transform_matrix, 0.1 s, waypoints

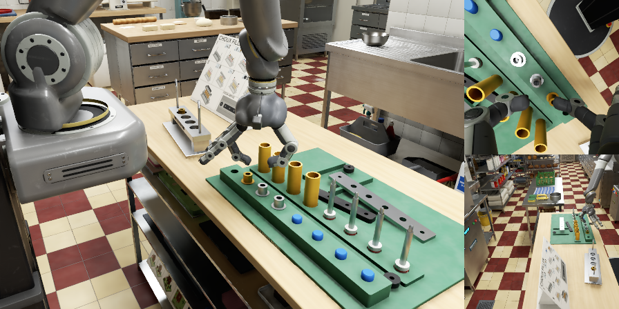R 455 29 951, -1 0 -100, -74 67 0, 37, tips 0 -32 157, 30 125 157, 0 29 160, -30 125 157. Base. Camera -19 -650 1375, 46 78 -44, 86 -51 0
matrix: -0.675 -0.738 -0.005 0.455 -0.738 0.675 0.001 0.029 0.003 0.005 -1.000 0.951; gripper: 0.037; thumb: 0.000 -0.032 0.157; index: 0.030 0.125 0.157; middle: 0.000 0.029 0.160; ring: -0.030 0.125 0.157
base: 0.000 0.000 0.000

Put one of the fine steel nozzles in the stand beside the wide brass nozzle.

matrix: -0.676 -0.737 -0.001 0.456 -0.737 0.676 -0.006 0.015 0.004 -0.003 -1.000 0.928; thumb: 0.000 -0.032 0.158
base: 0.000 0.000 0.001
